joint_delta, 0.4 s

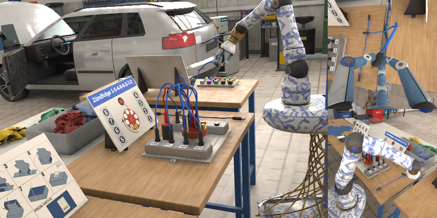R joints 67 13 11 107 39 48 56, 425 -339 1093, 58 3 -81, -58 -69 -44, 7, tips 0 -25 145, 4 1 147, -5 1 147. Torso joints 542. Base. Camera 550 1779 1496, 10 -95 -30, -99 -8 -9

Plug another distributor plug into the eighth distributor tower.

R391420591623678139492521t500523489i468483471m534483470 B500500500
